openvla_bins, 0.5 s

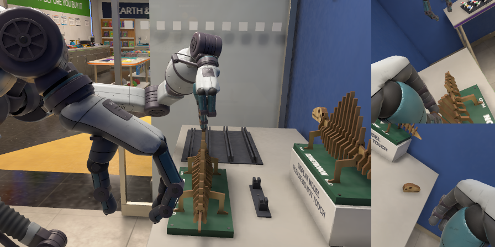R -77 118 455, -1 96 27, 100 3 -6, 50, tips 22 23 153, 30 93 155, 6 94 154. L 54 -2 901, 0 98 20, -11 -20 97, 0, tips 21 -46 153, 25 -68 155, 9 -56 78. Base. Camera 489, 1 -96 -28

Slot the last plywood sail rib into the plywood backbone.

128 128 128 128 128 128 108 128 128 128 128 128 128 128 128 128 128 128 126 128 128 128 0 127 133 129 127 123 129 128 128 128 128 128 128
